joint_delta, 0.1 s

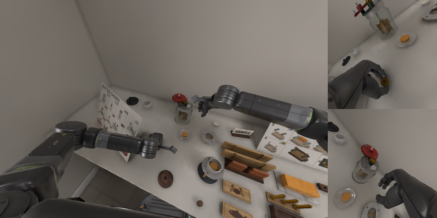R joints 84 45 -89 110 51 -71 67, 502 -150 201, 0 0 -100, 100 8 0, 22, tips 15 28 124, 24 65 125, 6 66 125, -10 40 66, -21 39 59. L joints 57 34 -99 117 14 -80 94, 368 77 17, 0 0 -100, -100 4 0, 23, tips 15 -27 125, 24 -66 126, 6 -65 126, -10 -40 66, -21 -39 60. Torso joints 377. Base. Head 7 46. Camera 73 9 650, 69 9 -72, 12 -99 0

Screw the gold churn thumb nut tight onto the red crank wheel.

R500500500500500500500501t500499500i500500500m500500500r500500500l500500500 L500500499500500500500484t501488497i499506498m500504498r500499498l500499498 B500500500 E500499
